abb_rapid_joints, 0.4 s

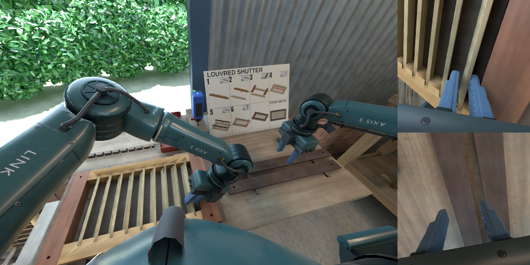R joints 94 76 -106 109 -93 78 -62, 398 -384 64, -1 0 -100, -100 -8 1, 47. L joints 95 -17 -119 88 -74 94 -76, 299 -18 33, -4 57 -82, 6 -82 -57, 15. Torso joints 410. Base. Head -9 43. Camera 111 -12 493, 72 -11 -68, -15 -99 0
T_ROB_R: MoveAbsJ [93.6,76.2,-106.0,108.6,-92.8,78.2,-62.1], vmax, fine, tool0;
T_ROB_R: g_MoveTo 46.6;
T_ROB_L: MoveAbsJ [95.4,-17.1,-119.2,87.8,-73.6,93.5,-76.2], vmax, fine, tool0;
T_ROB_L: g_MoveTo 15.5;
Set_torso [410.2];
Set_base [0.0,0.0,0.0];
Set_head [-8.7,43.0];

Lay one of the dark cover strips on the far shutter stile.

T_ROB_R: MoveAbsJ [91.9,75.9,-106.5,108.1,-93.9,76.1,-61.9], vmax, fine, tool0;
T_ROB_L: MoveAbsJ [96.2,-18.0,-117.9,86.7,-72.5,94.9,-76.5], vmax, fine, tool0;
T_ROB_L: g_MoveTo 12.9;
Set_base [-0.2,-0.1,0.0];
